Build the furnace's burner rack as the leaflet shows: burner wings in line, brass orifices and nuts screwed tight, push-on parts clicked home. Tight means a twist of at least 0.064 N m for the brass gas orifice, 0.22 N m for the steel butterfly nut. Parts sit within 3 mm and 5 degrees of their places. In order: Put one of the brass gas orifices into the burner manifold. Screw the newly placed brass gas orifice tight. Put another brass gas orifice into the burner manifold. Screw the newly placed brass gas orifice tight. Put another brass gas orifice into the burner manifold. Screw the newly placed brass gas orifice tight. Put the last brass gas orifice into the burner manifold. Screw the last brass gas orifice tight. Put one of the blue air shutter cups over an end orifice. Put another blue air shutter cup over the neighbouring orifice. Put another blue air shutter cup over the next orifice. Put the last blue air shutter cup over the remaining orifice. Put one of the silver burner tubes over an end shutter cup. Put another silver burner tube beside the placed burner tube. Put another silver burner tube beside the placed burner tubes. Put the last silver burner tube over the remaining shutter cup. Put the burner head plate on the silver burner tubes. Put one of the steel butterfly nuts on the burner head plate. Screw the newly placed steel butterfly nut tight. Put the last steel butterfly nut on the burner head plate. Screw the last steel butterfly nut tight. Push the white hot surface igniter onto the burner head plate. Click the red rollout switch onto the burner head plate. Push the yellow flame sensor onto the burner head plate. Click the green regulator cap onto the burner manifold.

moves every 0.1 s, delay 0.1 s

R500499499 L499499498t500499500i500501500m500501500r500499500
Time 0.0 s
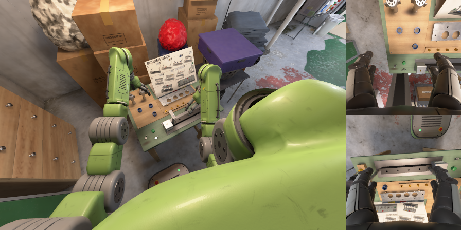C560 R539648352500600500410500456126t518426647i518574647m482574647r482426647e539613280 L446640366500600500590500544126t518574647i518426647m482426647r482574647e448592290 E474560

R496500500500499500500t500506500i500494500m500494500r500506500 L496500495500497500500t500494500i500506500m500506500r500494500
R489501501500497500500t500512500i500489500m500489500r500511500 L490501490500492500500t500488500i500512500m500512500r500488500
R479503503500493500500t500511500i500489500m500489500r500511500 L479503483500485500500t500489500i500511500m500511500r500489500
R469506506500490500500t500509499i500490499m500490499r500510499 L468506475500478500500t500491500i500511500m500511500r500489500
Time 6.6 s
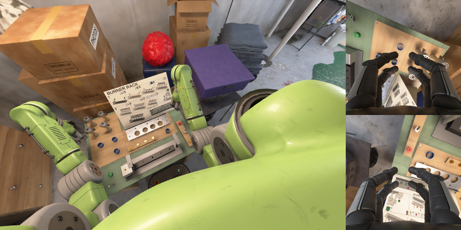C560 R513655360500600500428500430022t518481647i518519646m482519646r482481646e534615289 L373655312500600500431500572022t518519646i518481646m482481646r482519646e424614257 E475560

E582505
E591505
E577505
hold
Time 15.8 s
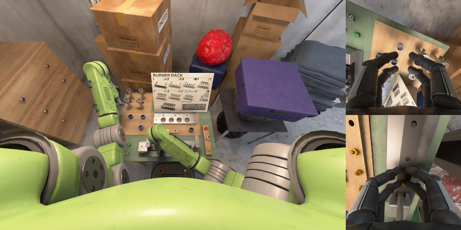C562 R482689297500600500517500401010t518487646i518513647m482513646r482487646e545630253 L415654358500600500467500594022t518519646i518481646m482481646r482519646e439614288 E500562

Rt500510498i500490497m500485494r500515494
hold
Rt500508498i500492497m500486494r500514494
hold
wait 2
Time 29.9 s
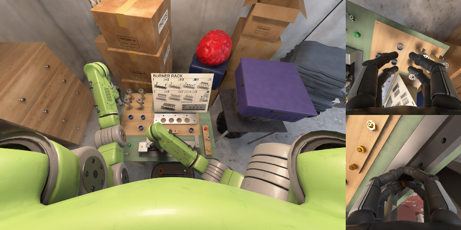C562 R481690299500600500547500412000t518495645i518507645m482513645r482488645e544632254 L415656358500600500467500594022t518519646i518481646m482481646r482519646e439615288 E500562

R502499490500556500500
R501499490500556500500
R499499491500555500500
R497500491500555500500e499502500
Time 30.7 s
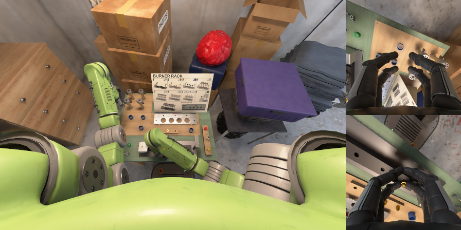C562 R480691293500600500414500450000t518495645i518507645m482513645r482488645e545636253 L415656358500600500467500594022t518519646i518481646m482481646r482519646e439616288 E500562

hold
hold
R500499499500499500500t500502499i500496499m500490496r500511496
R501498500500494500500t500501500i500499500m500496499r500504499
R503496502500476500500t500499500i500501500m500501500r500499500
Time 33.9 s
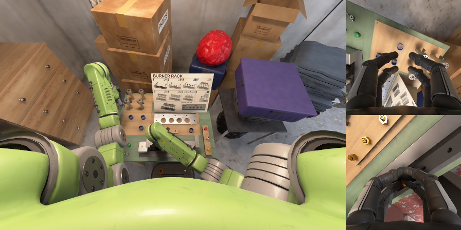C562 R481691299500600500564500423000t518494645i518507645m482513646r482488645e544631255 L415656358500600500467500594022t518519646i518481646m482481646r482519646e439616288 E500562

R504499491500555500500
R502499491500555500500
R500499490500555500500
R499499490500555500500
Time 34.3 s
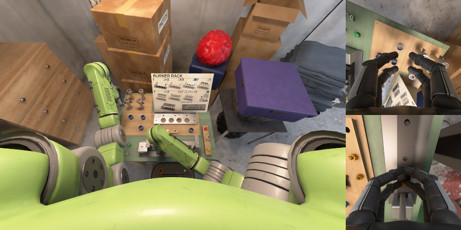C562 R482691296500600500486500401000t518494645i518507645m482513646r482488645e546634253 L415656358500600500467500594022t518519646i518481646m482481646r482519646e438615288 E500562

R497499491500555501500
R495499492500555501500
R495499494500551500500
R496499496500532500500
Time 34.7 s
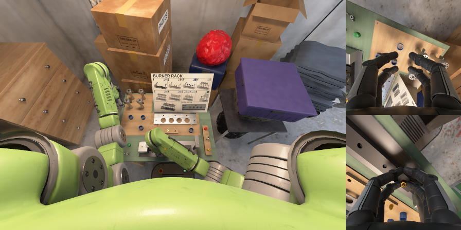C562 R480691293500600500418500443000t518494645i518507645m482513646r482488645e545636253 L415656358500600500467500594022t518519646i518481646m482481646r482519646e438615288 E500562

hold
hold
hold
R501498499t500502499i500498499m500493497r500507497
R501497500500495500500t500501500i500499500m500499500r500500501
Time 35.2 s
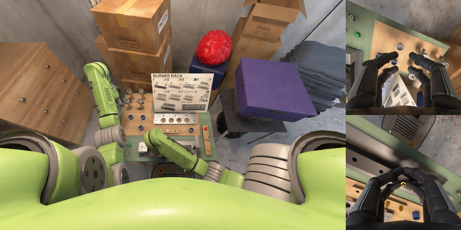C562 R480691292500600500413500451000t518494645i518507645m482512646r482487646e545636253 L415656358500600500467500594022t518519646i518481646m482481646r482519646e438615288 E500562

R503496502500476500500t500499500i500501500m500501500r500499500
R506495504500457500500t500498500i500502500m500501500r500499500
R506497505500448500500t500497500i500502500m500502500r500499499
R505499506500447500500t500497500i500503500m500503500r500498500
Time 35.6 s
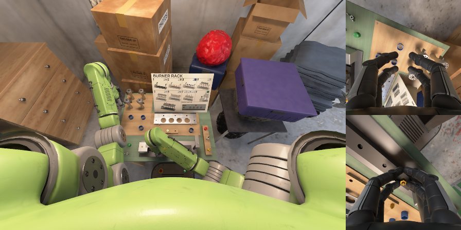C562 R481689294500600500443500418000t518493645i518509645m482514646r482485646e546635253 L415656358500600500467500594022t518519646i518481646m482481646r482519646e439615288 E500562

R503500507500447500500t500492501i500508501m500506500r500494500
R501500507500447500500t500492501r500495500
R500500507501447500500t500493501i500506500m500503500r500498500
R498499507501447500500i500503500m500500501r500501500
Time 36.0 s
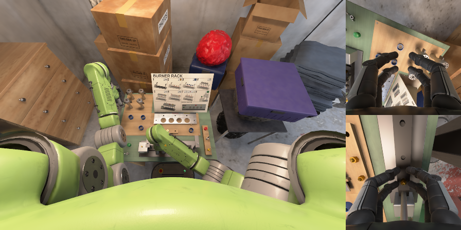C562 R482689297500600500520500402016t518484646i518516646m482519646r482480646e545632254 L415656358500600500467500594022t518519646i518481646m482481646r482519646e439615288 E500562

R496499506500446500500
R496500504500450500500
R497502503500467501500m500499500e497493502 Le500501501
R499503501500484501500
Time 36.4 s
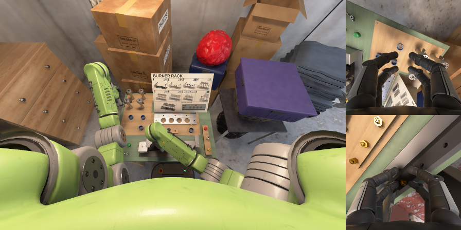C562 R480690300500600500582500442020t518482646i518518646m482519647r482482646e543630256 L415656358500600500467500594022t518519646i518481646m482481646r482519646e439616288 E500562

R501503499
R501501499501499500500
hold
hold
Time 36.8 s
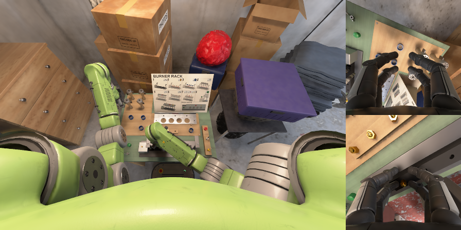C562 R480691300500600500586500449020t518482646i518518646m482519647r482482646e543630255 L415656358500600500467500594022t518519646i518481646m482481646r482519646e439616288 E500562

Rt500507500i500493501m500491500r500507501
Rt500515497i500489498m500485494r500514495
Ri500488497m500485494r500515494
Rt500508498i500490497m500485494r500514494
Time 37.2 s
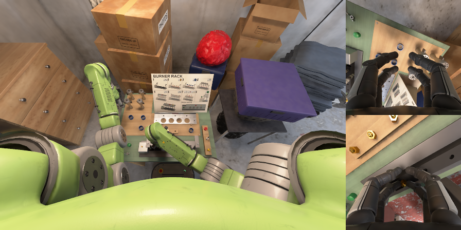C562 R480691300500600500586500449000t518494644i518509645m482513646r482487645e543630255 L415656358500600500467500594022t518519646i518481646m482481646r482519646e439616288 E500562

Ri500494498m500486494r500514494
hold
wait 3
R503499497500523500500
R506499494500547500500
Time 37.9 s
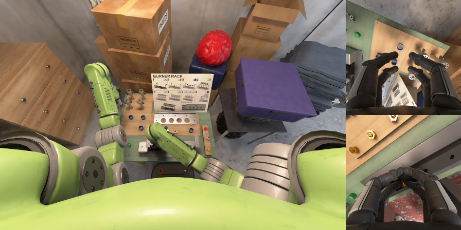C562 R480691300500600500579500438000t518495645i518507645m482513646r482488645e543631255 L415656358500600500467500594022t518519646i518481646m482481646r482519646e439616288 E500562

R506499492500555501500
R504499491500555501500
R502499491500555500500
R501498491499555500500
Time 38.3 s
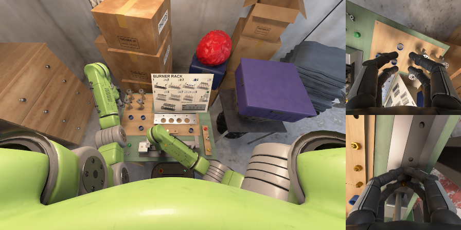C562 R482691297500600501507501400000t518495645i518507645m482513646r482488645e546634253 L415656358500600500467500594022t518519646i518481646m482481646r482519646e438616288 E500562

R499498491499555500500
R497499491500555500500
R495499492500556500500
R495499493500552501500
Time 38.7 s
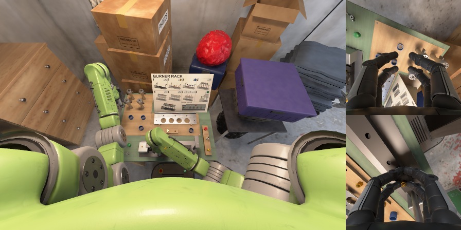C562 R481691293501600500430500428000t518495645i518507645m482513646r482488645e546636253 L415656358500600500467500594022t518519646i518481646m482481646r482519646e439616288 E500562

R497498496500532501500
R499498498500511500500
hold
hold
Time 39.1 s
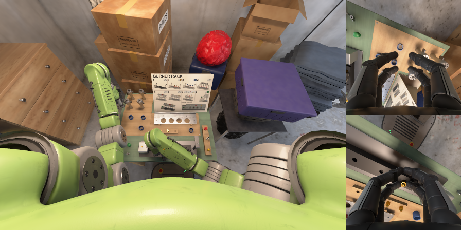C562 R480691292500600500413500451000t518495645i518507645m482513646r482487645e545637253 L415656358500600500467500594022t518519646i518481646m482481646r482519646e439616288 E500562

R501498499500498500500i500496499m500490496r500511496
R501497500500494500500t500501500i500499500m500496499r500504499
R503496501500476501500t500499500i500501500m500501500r500499500
R505495504500457501500t500498500i500501500m500501500
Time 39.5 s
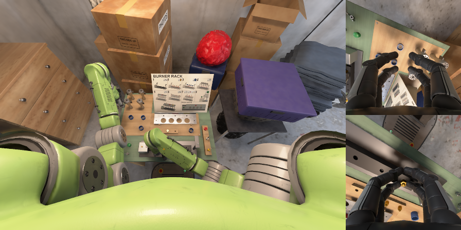C562 R480691293500600500422500438000t518494645i518508646m482513646r482486646e546636253 L415656358500600500467500594022t518519646i518481646m482481646r482519646e439616288 E500562

R506497505500448500500t500498500i500502500m500502500r500499500
R505499506501447500500t500497500i500503500m500503500r500499500
R503500507501447500500t500492500i500507500m500506500r500494500
R501500508500447500500t500491501i500507500r500494500
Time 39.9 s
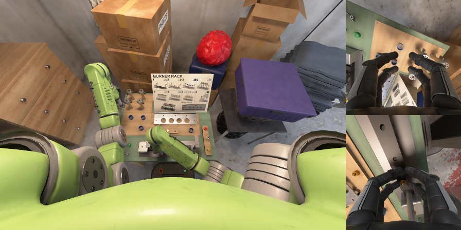C562 R482690296500600500490500401006t518490645i518512646m482516646r482484646e546634253 L415656358500600500467500594022t518519646i518481646m482481646r482519646e439616288 E500562

R500500507500446500500t500493501i500506501m500502500r500496500
R499499506501447500500t500496501i500504501r500500501
R497499506501447500500
R495500505500450500500
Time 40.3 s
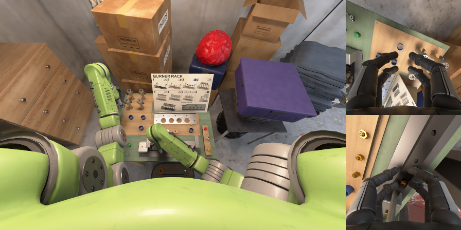C562 R481690299500600500565500424020t518482646i518518646m482519646r482480647e544632255 L415656358500600500467500594022t518519646i518481646m482481646r482519646e439616288 E500562

R497502503500467500500
R499503501500484500500
R500503499
Re502495499
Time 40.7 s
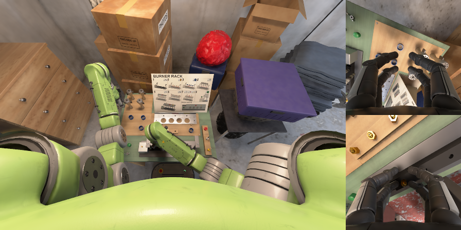C562 R480691300501600500586499449020t518482646i518518646m482519646r482481647e542631256 L415656358500600500467500594022t518519646i518481646m482481646r482519646e439616288 E500562

R501499499501500501500
hold
R501499499500500500500
R501500499
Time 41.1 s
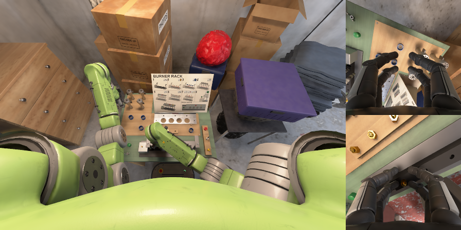C562 R480691300500600500586500449020t518482646i518518646m482519646r482481647e543631256 L415656358500600500467500594022t518519646i518481646m482481646r482519646e439616288 E500562

hold
Rt500507501i500493501m500493501r500509500
Rt500515498i500489498m500486495r500515495
Rt500514497i500488497m500485494r500515494
Ri500490496m500485494r500515494
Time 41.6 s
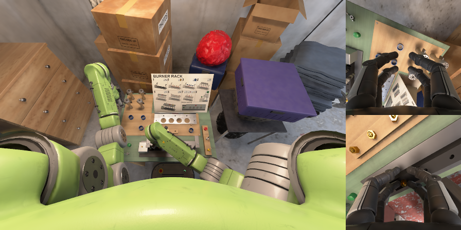C562 R480691300500600500586500449002t518492646i518511646m482513646r482488646e543631256 L415656358500600500467500594022t518519646i518481646m482481646r482519646e439616288 E500562

Rm500486494r500514494
hold
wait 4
R503499497500523500500
R506499494500547500500
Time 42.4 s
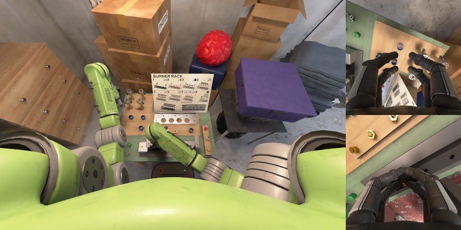C562 R480691300500600500578500438000t518495645i518508645m482513646r482488646e543631255 L415656358500600500467500594022t518519646i518481646m482481646r482519646e439616288 E500562

R506499492500555500500
R504499491500555500500
R502499491500555500500
R501499491500555500500
